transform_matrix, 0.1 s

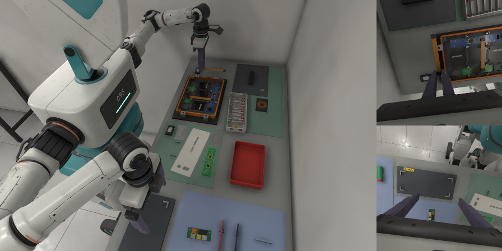R 343 -261 906, 1 1 -100, -3 100 1, 128. L 301 459 869, 0 -1 -100, 3 -100 1, 15. Base. Camera 545 -468 1519, -23 62 -75, 96 28 -6
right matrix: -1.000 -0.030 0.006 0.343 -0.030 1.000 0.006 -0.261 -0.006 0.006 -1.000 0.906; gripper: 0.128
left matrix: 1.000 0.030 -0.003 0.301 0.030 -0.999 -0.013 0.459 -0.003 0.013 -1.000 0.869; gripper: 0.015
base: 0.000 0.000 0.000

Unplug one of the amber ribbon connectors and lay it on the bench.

right matrix: -1.000 -0.030 0.006 0.343 -0.030 1.000 0.005 -0.261 -0.006 0.005 -1.000 0.907
left matrix: 1.000 0.030 0.000 0.309 0.030 -1.000 -0.003 0.506 -0.001 0.003 -1.000 0.855; gripper: 0.000
